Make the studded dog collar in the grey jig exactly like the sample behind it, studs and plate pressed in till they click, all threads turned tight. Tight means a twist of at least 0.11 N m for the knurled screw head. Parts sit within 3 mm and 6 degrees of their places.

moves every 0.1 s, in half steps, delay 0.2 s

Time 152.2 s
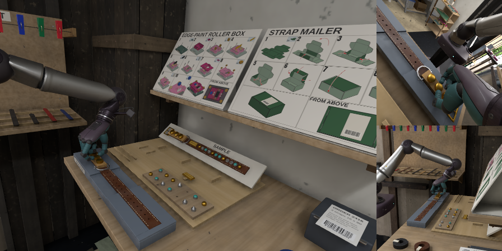C518 R423593422501600500447500415008t517530605i518563607m507543570r490541562l479540556e369516395

R503500501501644502500t501508497i501492497m500500497r500501497l500501498
R502500499501620502500t501504498i501496498m500500499r500500499l500500499
R502498499501578502500t499500500i500499500m500500502r500500501l500500501
R501500497501512502500t500497500i500502500e497502502
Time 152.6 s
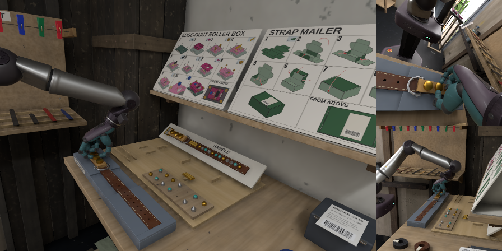C518 R423593423501600500403501475008t517530606i518563607m507543566r490541559l479540554e375516394

R498500497502444499500
R496500498502394499500
R498498497500370500500
R497498495498362501500
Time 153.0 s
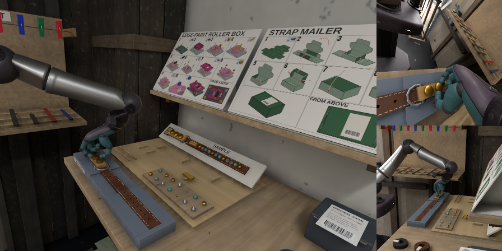C518 R423593423500600500400500496011t517528606i518565607m507543568r490541560l478540554e375515393

R498498494497360499500r500500501
R498498497499382498500i500501500m500500502r500500502l501499502
R499496498500426500500m500500503
R501496497500466500500m500500502r500500502
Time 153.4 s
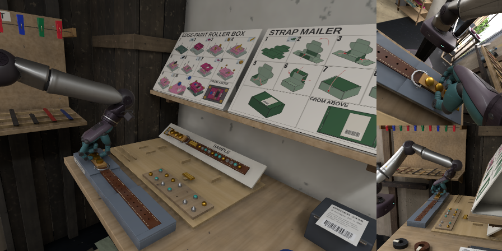C518 R423593422500600500431501428012t517527606i518565607m507543568r490541560l478540555e371517395

Rm500500502r500500502l500500502
R501500497m500500503
Rr500500502l500500502
Rt500505501i500496501m500500502r500500503l500499502
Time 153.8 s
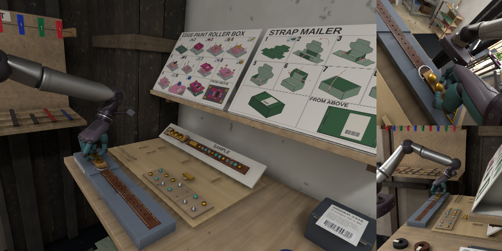C518 R423592422500600500458501409012t517527606i518566607m507543571r491541563l479540557e368515394

hold
R498500497500508500500i500495500l500500501
R499500498500546500500t501501498i501497498
R500500500500590500500t501505496i501494496m500500497r500500497l501500498
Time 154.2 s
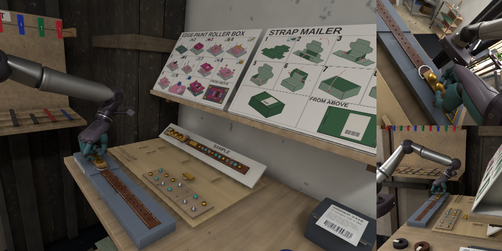C518 R423593422500600500458500409009t517530607i518564608m507543574r491541566l479539560e368515394

R503500501500622500500t501509495i501492495l501500497
R503498501501636502500t501508497i501493497m500500497
R503498498503640501500t501509497i502491497m500500497r499500497l501500497
R503496498503636501500t501507498i501493498r500500498e522468464
